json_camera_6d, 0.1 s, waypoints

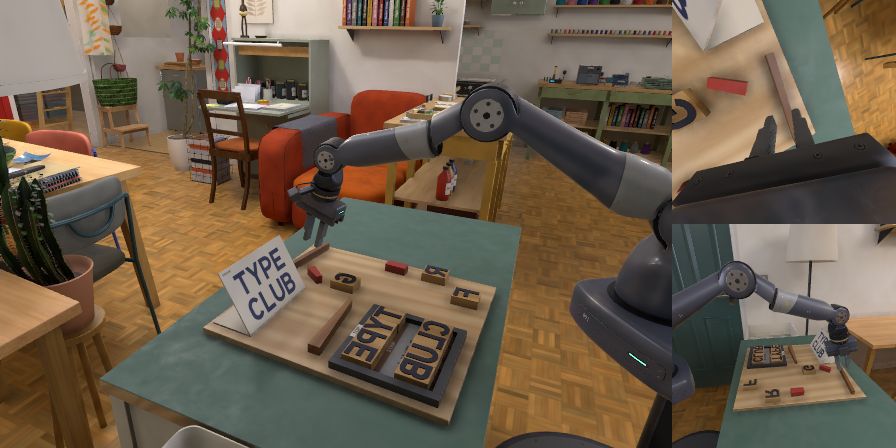R -56 35 1096, -22 83 51, -79 -46 41, 25. Base. Camera 540, 2 -92 -39
{"arm": {"position": [-0.056, 0.035, 1.096], "rotation": [-0.577, 0.310, -0.756, -0.786, -0.463, 0.410], "gripper": 0.025}, "base": [0.000, 0.000, 0.000]}

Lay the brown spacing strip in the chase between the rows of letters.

{"arm": {"position": [-0.059, 0.037, 1.101], "rotation": [-0.577, 0.309, -0.756, -0.785, -0.467, 0.407], "gripper": 0.025}, "base": [0.000, 0.000, 0.000]}
